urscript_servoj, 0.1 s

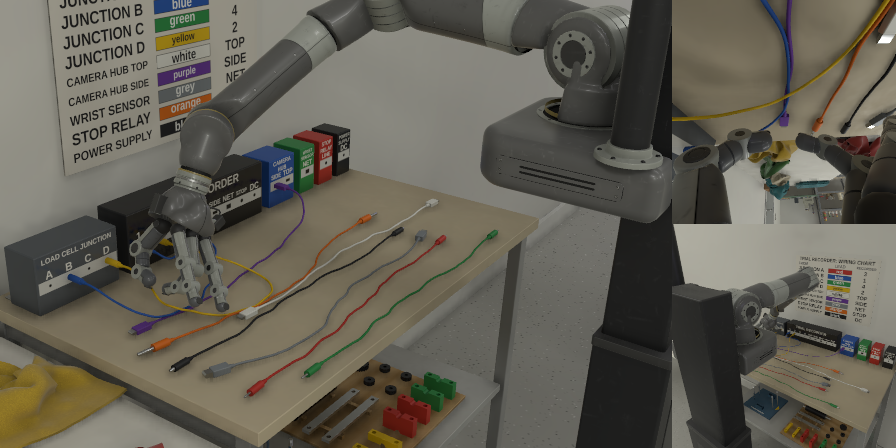R joints 9 82 54 83 -59 35 -135, 606 403 61, -2 51 -86, -99 9 7, 28, tips 0 -27 158, 30 124 157, 0 24 160, -30 123 159. Torso joints 946. Base. Camera -388 1323 761, 52 -76 -40, -82 -58 3
servoj([0.1518, 1.4272, 0.9386, 1.4522, -1.0316, 0.6059, -2.3486])
rq_move(209)
set_thumb([0.000, -0.027, 0.158])
set_index([0.030, 0.124, 0.157])
set_middle([0.000, 0.024, 0.160])
set_ring([-0.030, 0.123, 0.159])
set_torso([0.946])
set_base([0.000, 0.000, 0.0000])

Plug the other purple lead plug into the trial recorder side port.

servoj([0.1175, 1.4496, 0.9370, 1.4151, -1.0328, 0.6147, -2.3638])
set_thumb([0.000, -0.026, 0.158])
set_index([0.030, 0.124, 0.158])
set_ring([-0.030, 0.125, 0.157])
set_base([0.000, 0.000, -0.0002])
